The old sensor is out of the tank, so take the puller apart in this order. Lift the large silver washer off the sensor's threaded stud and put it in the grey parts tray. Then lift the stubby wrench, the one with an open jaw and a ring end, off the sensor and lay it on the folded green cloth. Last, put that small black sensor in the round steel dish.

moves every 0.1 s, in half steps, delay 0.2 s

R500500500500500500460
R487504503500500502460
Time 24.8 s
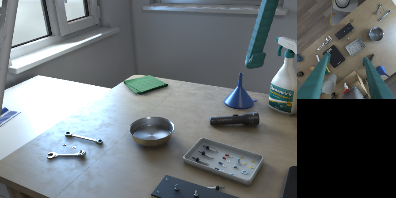C525 R572572418500600500474500597190e457468361

R468510508499502506460
R444520513500502510500
R423528519499504516460
R407532524497504522460
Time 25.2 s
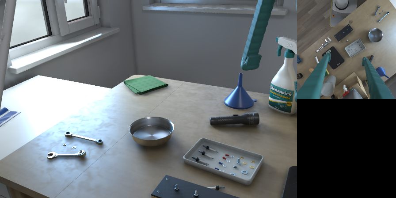C525 R568574419498600499475500597181e456468361

R401534526497504526460
R397534525498506528460
R395534525498506530460
R395534525499506533460
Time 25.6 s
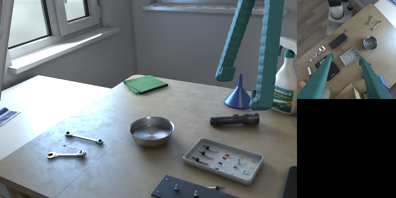C525 R545582425482598498478498598140e454467363

R398536528499508535460
R397536525497508534460
R397534525497506536460
R395532525499508536460
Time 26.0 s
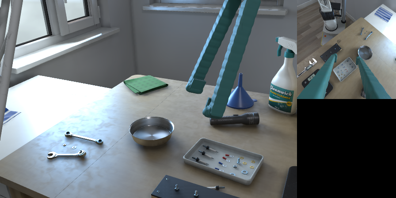C525 R526588430464593497483496599109e456468366

R399536526499508536460
R397534525499508536460
R396534527499508536460
R397534525499508535460
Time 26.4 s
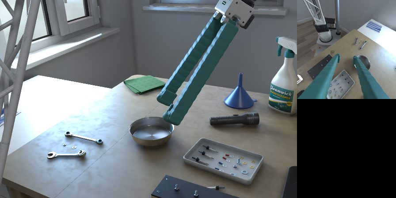C525 R504596436443582497489495599073e461471371

R397534525497508534500
R397534525497508534500
R398534528497508534500
R398532528499508533500
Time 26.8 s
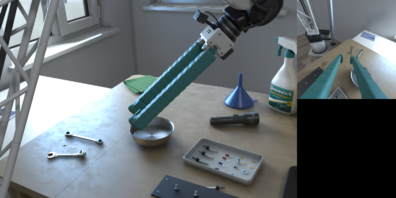C525 R482603441425567499495496600037e466474377

R398534528498508530500
R399536526498508528500
R399540524499508526500
R408546522499508524500
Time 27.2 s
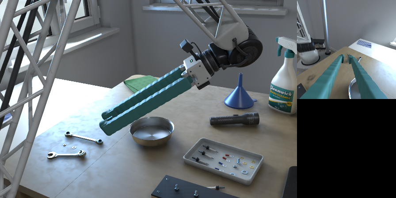C525 R458611448411546502501498600028e473480387

R416556519499506522500
R432560514499506516500
R451556508498504510500
R471540502499504504500
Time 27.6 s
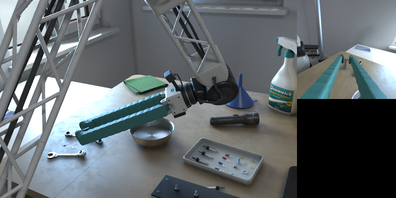C525 R442621452405532504504500600028e478485395

R485526501
R494512501
R498506502500500498500
R498502500
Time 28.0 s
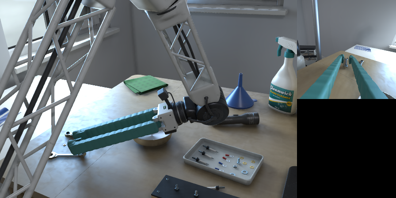C525 R436628453404529506507500600028e483491401

hold
hold
hold
R498502500
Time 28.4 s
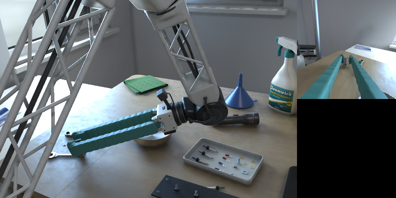C525 R436629453405529506507500600028e483491401

R496506499
R496508499
R496508501
R494508501
R494510499
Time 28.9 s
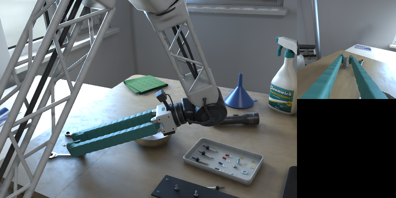C525 R435630453405529506507500600028e483491402

R494510499
R496508499
R496508501
R496508501
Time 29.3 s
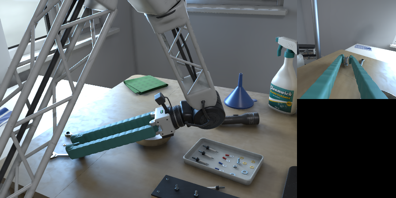C525 R434632453404529506507500600028e484492403

R494510499
R494508499
R496506499
R498504500
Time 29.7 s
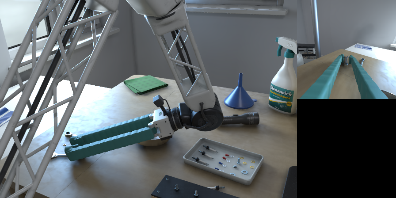C525 R433634453404529506506500600028e484493404

R498502500
R496502499
R500500500
hold
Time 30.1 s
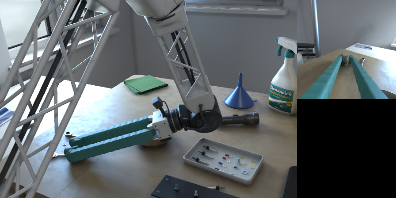C525 R432635453405529506507500600028e484493404

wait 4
R500500500500500500486
hold
hold
hold
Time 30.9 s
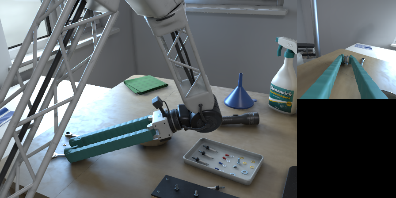C525 R432635453405529506507500600028e484493404

hold
hold
hold
hold
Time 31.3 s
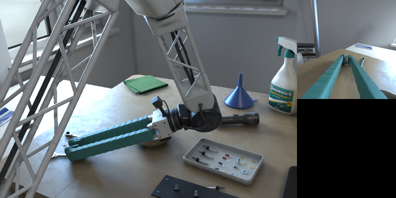C525 R432635453405529506506500600016e484493404

R500488498
R500478498
R500468500
R504464499
